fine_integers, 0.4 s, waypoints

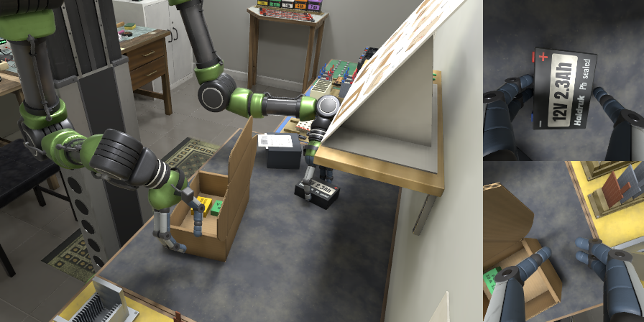R 410 -222 132, 40 -7 -91, -17 -99 0, 36, tips 0 -27 145, 12 26 147, -12 26 146. L 554 216 28, 20 -14 -97, -15 -98 11, 92, tips 0 55 146, 12 -54 147, -12 -54 147. Base. Camera 763 -621 691, -41 72 -57, 86 51 3
41046,-22211,13193,30284,-2572,6431,3585,0,-2707,14541,1151,2589,14654,-1152,2586,14624,55443,21555,2830,29948,-2066,3257,9161,0,5507,14567,1151,-5363,14661,-1152,-5364,14653,0,0,0

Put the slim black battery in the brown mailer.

41012,-22217,13195,30283,-2571,6423,3551,0,-2723,14569,1152,2561,14661,-1151,2543,14630,55442,21543,2612,29961,-2026,3302,8254,0,5107,14567,1151,-4913,14661,-1152,-4914,14653,9,6,0
